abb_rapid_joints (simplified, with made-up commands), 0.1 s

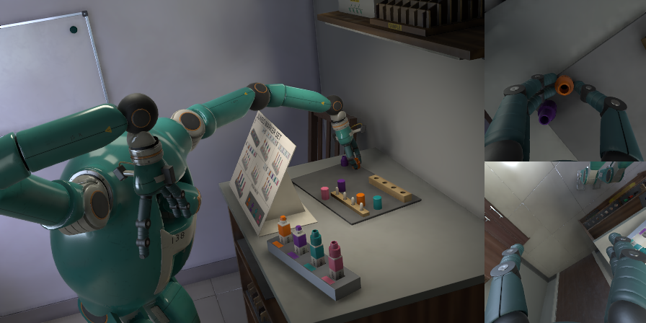R joints 30 125 19 119 135 -96 -47, 307 -315 346, 0 0 -100, 0 100 0, 126, tips 0 -75 146, 12 74 147, -12 74 147. L joints 65 91 -84 44 -46 54 -126, 444 742 28, 27 4 -96, 12 -99 -1, 25, tips 0 21 146, 12 -20 147, -12 -22 146. Torso joints 442. Base. Camera 861 -1082 832, -40 84 -37, 92 37 -14
T_ROB_R: MoveAbsJ [29.7,125.5,18.5,119.3,134.9,-95.7,-47.2], v10, fine, tool0;
T_ROB_R: g_MoveTo 126.1;
T_ROB_R: Set_thumb [0.0,-74.9,145.6];
T_ROB_R: Set_index [11.5,73.6,146.7];
T_ROB_R: Set_middle [-11.5,73.6,146.7];
T_ROB_L: MoveAbsJ [65.2,91.1,-84.2,44.0,-46.3,54.3,-125.6], v10, fine, tool0;
T_ROB_L: g_MoveTo 25.1;
T_ROB_L: Set_thumb [0.0,21.1,145.6];
T_ROB_L: Set_index [11.5,-20.5,146.8];
T_ROB_L: Set_middle [-11.5,-21.8,146.3];
Set_torso [442.4];
Set_base [0.0,0.0,0.0];

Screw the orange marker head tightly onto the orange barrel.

T_ROB_L: MoveAbsJ [65.1,91.1,-84.1,43.8,-46.1,54.3,-125.7], v10, fine, tool0;
T_ROB_L: g_MoveTo 15.9;
T_ROB_L: Set_thumb [0.0,13.1,142.6];
T_ROB_L: Set_index [11.5,-14.5,144.8];
T_ROB_L: Set_middle [-11.5,-15.8,144.3];
Set_base [0.0,0.1,0.0];
